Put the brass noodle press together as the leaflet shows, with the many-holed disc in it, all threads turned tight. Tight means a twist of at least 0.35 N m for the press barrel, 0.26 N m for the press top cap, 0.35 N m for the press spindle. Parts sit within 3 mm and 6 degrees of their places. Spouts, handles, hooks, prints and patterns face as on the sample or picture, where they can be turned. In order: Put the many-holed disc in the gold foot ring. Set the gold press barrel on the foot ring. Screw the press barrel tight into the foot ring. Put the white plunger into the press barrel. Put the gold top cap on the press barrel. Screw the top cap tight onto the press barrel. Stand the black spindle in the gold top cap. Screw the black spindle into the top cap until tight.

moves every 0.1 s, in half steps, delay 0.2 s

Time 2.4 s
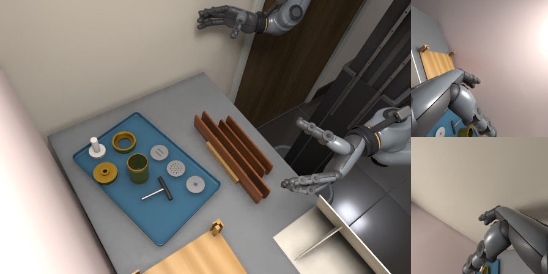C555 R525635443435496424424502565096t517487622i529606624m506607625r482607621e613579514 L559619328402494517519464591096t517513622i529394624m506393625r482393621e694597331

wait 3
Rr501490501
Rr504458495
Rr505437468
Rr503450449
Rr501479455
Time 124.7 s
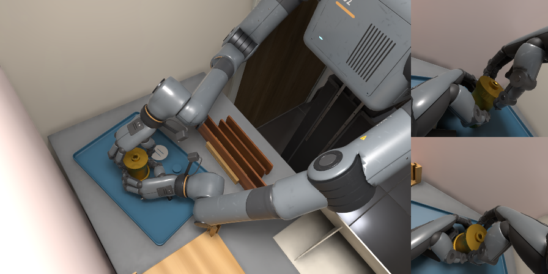C555 R474682356501600500403501476058t516509623i527584624m506583624r487542557e547650435 L475695355442538572578500563048t516486624i526422624m506421625r486457557e574615312

R498500498502524502500
R498500500
hold
hold
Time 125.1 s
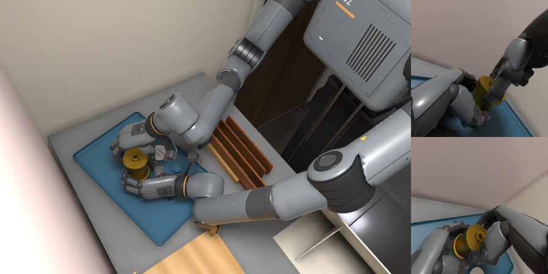C555 R474683356501600500400501506058t515509623i527584624m506583624r487542557e548649429 L475695355442538572578500563048t516486624i526422624m506421625r486457557e574615312

R498500500500500502500t502513499i500495500m500495499e492500508
Rt500501500i500499500m500499500e487498514
R498498500498498502500t500499500i500501500m500501500
R500498500498496502500t500499500i500502500m500502500e487496516
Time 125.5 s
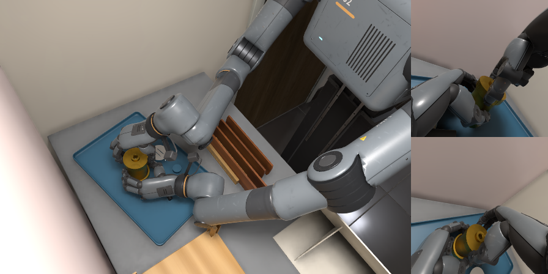C555 R474683356500600500400500506060t515507623i527584625m506584624r487542557e547649430 L475695355442538572578500563048t516486624i526422624m506421625r486457557e574615312

R500500500500484502500t500499500i500503500m500503500e479494529
R500500500500468500500t500498500i500503500m500503500
R500502502500440498500t501493500i501507500m500507500r500499503
R500502502500414500500i501507500m500507500r500499505e473492573
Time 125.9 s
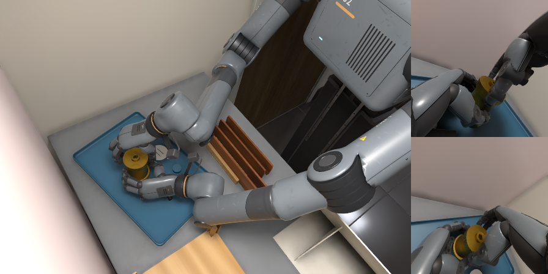C555 R474682356499600500400499497065t515505623i527587625m506586624r487542557e545648433 L475695355442538572578500563048t517486624i526422624m506421625r486457557e574615312

R500500502500402500500t501496500r500499505
R502500500500398498500r500499506
R500498498500398498500t501500500
R500498500498398500500r500500503
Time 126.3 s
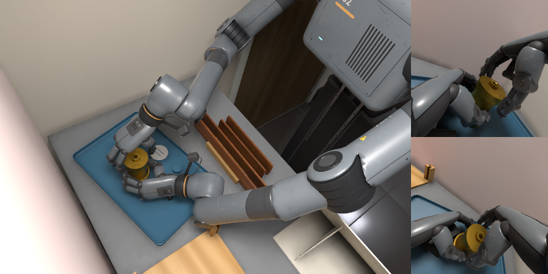C555 R474683356500600501421500438078t516499623i528594625m506593624r487541562e539646447 L475695355442538572578500563048t516486624i526422624m506421625r486457557e574615312

R500498500498400498500r500500502
R502500500500400498500i500499500
R500500498500400498500
R500498498500398498500
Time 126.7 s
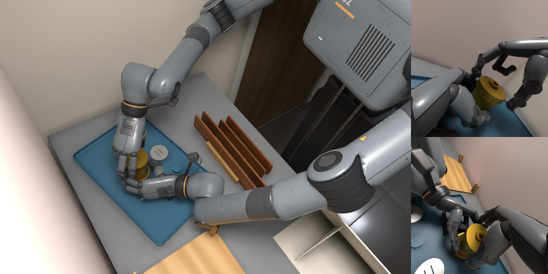C555 R474683356499600500486500401078t517499623i528593625m506593624r487540566e527635454 L475695355441538572577500563048t517486624i526422624m506421625r486457557e574615312

R500496498500398498500
R502496498500402498500
R502496498500418498500
R502496498502438500500
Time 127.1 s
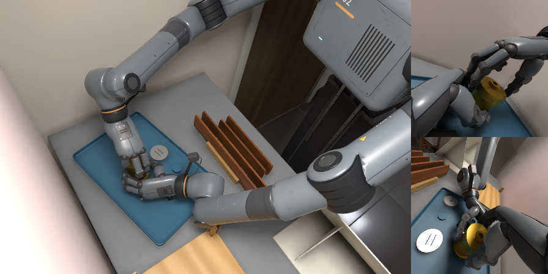C555 R474683355499600499565500424078t517499623i528594625m506593624r487540567e516621435 L475695355442538572578500563048t517487624i526422624m506421625r486457557e574615312

R502498500502466500500
hold
hold
hold
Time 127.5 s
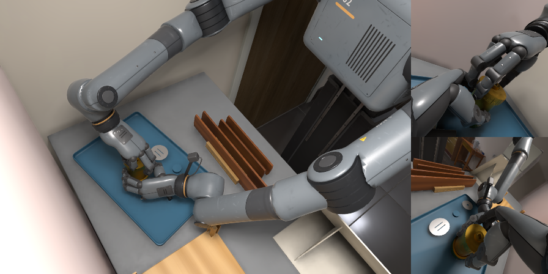C555 R475682355500600499584500446078t517499623i528594625m506593624r487540567e515615423 L475695355442538572578500563048t517487624i526422624m506421625r486457557e574615312

hold
hold
hold
R500500500500498500500e508510488
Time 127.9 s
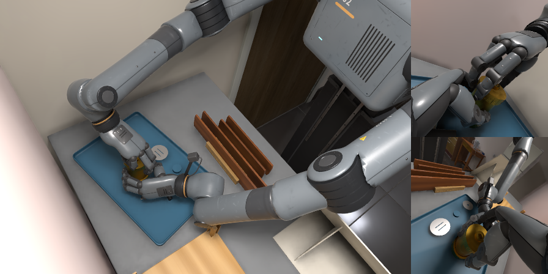C555 R474682355500600500584500445078t517499623i528594625m506593624r487540567e515615423 L475695355442538572578500563048t517487624i526422624m506421625r486457557e574615312

Re515516485
Re514516489
hold
hold
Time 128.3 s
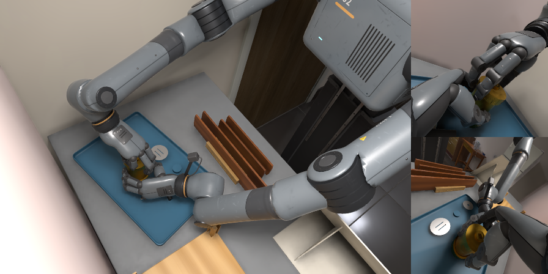C555 R474682355500600499584500446078t517499623i528594625m506593624r487540567e517618421 L475695355442538572578500563048t517487624i526422624m506421625r486457557e574615312

Rt500503500i500498500m500499500
R500498500t500509500i499492500m500493500
R502496500502502500500t500514500i499487500m500488500
Rt500513500i499488500m500488500
R502498502500502500500t500503500i500499500m500499500
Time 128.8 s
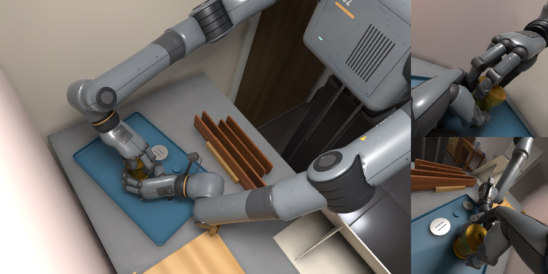C555 R474682355500600500584500446072t517503623i528590625m506591624r487540567e518618420 L475695355442538572578500563048t517487624i526422624m506421625r486457557e574615312

Rt501512500i500497500m500499500r500500498
R500500500500502500500t502520499i500493500m500495499r500500497
R500502500500520500500t502522498i499490500m500493499r500500497
R502504500500544500500t502523497i499487499m500490498r500500497
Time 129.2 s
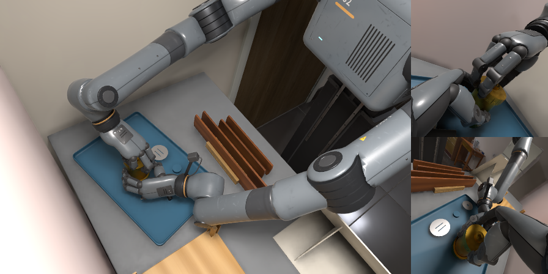C555 R474682355500600500583501445060t516509623i527585625m506585624r487540566e518619421 L475695355442538572578500563048t517487624i526422624m506421625r486457557e574615312

R502506500498564500500r500500497
R502504500498576500500r500500497
R502504500500582500500m500491499r500500497
R502504500500584500500t503523497r500500497
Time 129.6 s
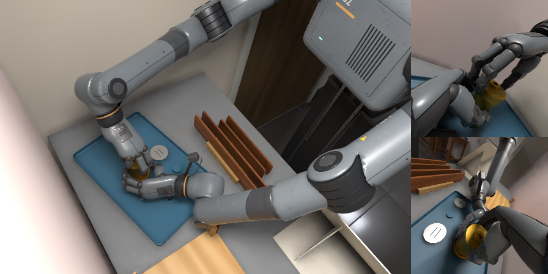C555 R474682355500600501564501423058t516510623i527584625m506584624r487540562e519626432 L475695355442538572578500563048t517486624i526422624m506421625r486457557e574615312

R502502500498586500500
R502502500498586502500r500501498
R502502498498574502500
R502502498498558500500
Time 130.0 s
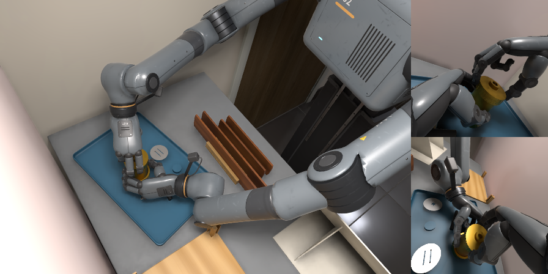C555 R474682356500600501506501400058t516509623i527584625m506584624r487540559e528638445 L475695355442538572578500563048t517487624i526422624m506421625r486457557e574615312

R500502498500536500500t505523498r500501499
hold
hold
R500502498498528502500
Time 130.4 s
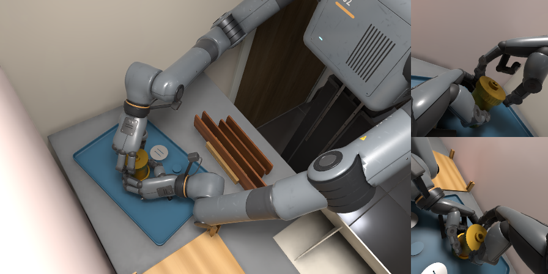C555 R474682356500600501463501407058t515509623i527584625m506584624r487542557e536644448 L475695355442538572578500563048t516486623i526422624m506421625r486457557e574615312

R500502498498550502500t507533494i499484498m500487497r500501500
R502500498498536502500t507536493i498483498m500485497
Rt508537492
Rt511536493i498483498 Lt507459488m499522493
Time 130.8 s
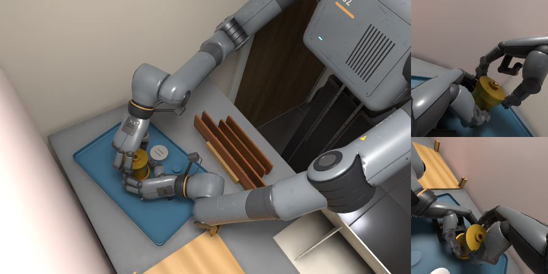C555 R474682356500600500445500417057t513509623i527583624m506583624r486543557e540647447 L475695355442538572578500563048t516486623i526422624m506421625r486457557e574615312

hold
R500500500500500500500t512536492
hold
hold
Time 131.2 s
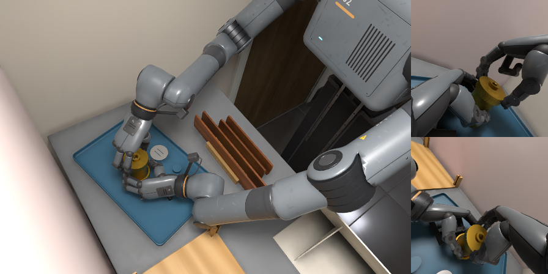C555 R475682356500600500444500417057t512510623i527583624m506583624r486543557e540647447 L475695355443538573578500562048t516486623i526422624m506421625r486457557e574615312

hold
R500500500500500500500
Rt512536493i498482498m499484497
hold
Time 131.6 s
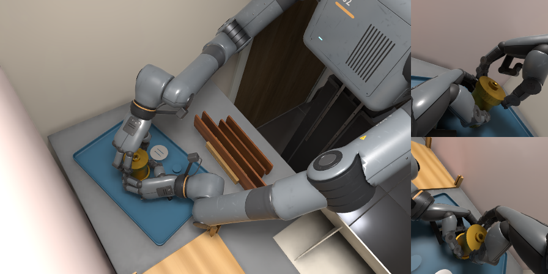C555 R474682356500600501446501416057t514510623i527584624m506584624r486543557e539647447 L475695355443538573578500562048t516486623i526422624m506421625r486457557e574615312

hold
Rt511534493i498483498m499485497 Lt507461490m499521494
R500502498498506500500t505517499i499492500m500493499 Lt504480498i500510499m499510498
R500502498498510502500t499500500i500500501m500500501 L500500498t500501500i500499500m500501500
R500502498498508502500t500499500i500501500m500501500 L508496490m500499500
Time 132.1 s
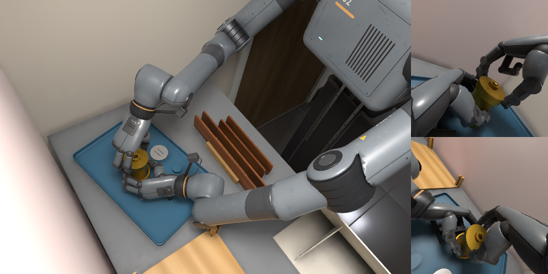C555 R474682356500600501446501416057t515510623i527584624m506583624r486543557e539646447 L475695355443538573579500562048t516486623i526422624m506421625r486457557e574615312

R500500500t502499500i500502500m500502500 L517490479t500501500i500499500m500499500
R498482500t502499500i500502500m500502500 L522472457500494500500t500501500i500499500m500499500
R502460498500504500500t500498500i500503500m500504500 L526452439500492500500t500502500i500498500m500497500
R510448494500506500500t501492500i501508500m500508500r500498504 L525440431502492502500t501508499i501492500m500492499r500502504
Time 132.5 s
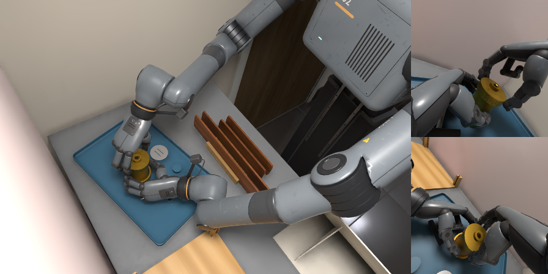C555 R474682356500600500443500418062t515507623i527586625m506585625r486543557e540647447 L477694352442538572578500563054t516489624i527419625m506419625r486457557e575614309

R519450487500508500500m500508500r500498506 L520440433502492500500t501511499i501487500m500488499r500503506
R531466475500512500500t502496500i500503500m500504500r500498507 L521446433500492500500t501513500i501484500m500485499r500502507
R545484466500516500500r500499505 L525452429500492500500t500511501i501487500m500488500r500501506e534448455
R554498460500520500500m500499500r500500504 L531456427500492500500i501494500m500494500e536450459
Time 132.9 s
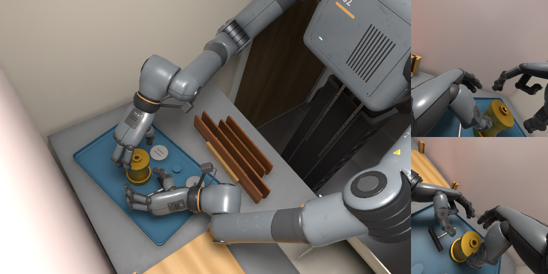C555 R477672354500600499439499421077t516500623i528594625m506593625r487541561e539647446 L482681337437538568573499568073t516498623i528408625m506409625r487460561e581603296

R554506460500520500500i500499500 L531456425500492502500i500499500e537454463
R551516462500520500500t500501500e523510475 L529456427500492502500i500501500
R545530464500522500500e509504486 L529458431500492500500i500501500r500500501
R535546473500522500500e502502494 L520468449500494500500t501499500
